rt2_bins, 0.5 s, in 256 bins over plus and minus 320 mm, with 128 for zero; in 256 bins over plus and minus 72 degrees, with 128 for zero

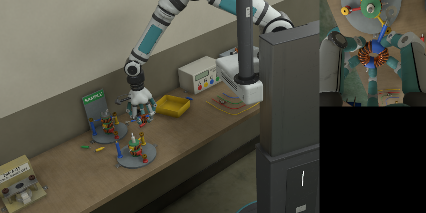R 246 539 181, 0 0 -100, 73 -68 0, 52, tips 0 -33 147, 33 -10 146, 20 29 146, -19 27 146, -31 -10 146. Base. Camera -1180 730 1078, 84 -16 -51, -27 -95 -14

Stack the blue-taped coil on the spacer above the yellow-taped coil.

0 122 152 121 128 128 123 195 128 128 128 128 128 128 128 128 128 128 128 128 128 128 128 128 128 128
